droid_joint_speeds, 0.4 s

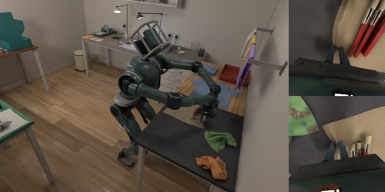R joints 92 4 -102 63 -83 80 149, 535 11 773, 1 1 -100, -100 1 -1, 17. L joints 89 29 -97 79 91 -82 -40, 538 148 773, 1 0 -100, -100 0 -1, 17. Torso joints 249. Base. Camera 576 -1010 1592, -39 73 -57, 86 50 6

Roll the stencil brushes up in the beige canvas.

[0.01, 0.01, -0.01, 0.06, -0.01, 0.01, 0.04, 0.91, 0.00, 0.03, 0.00, 0.07, -0.01, 0.00, 0.04, 0.92, 0.000, 0.000, 0.000, 0.000]
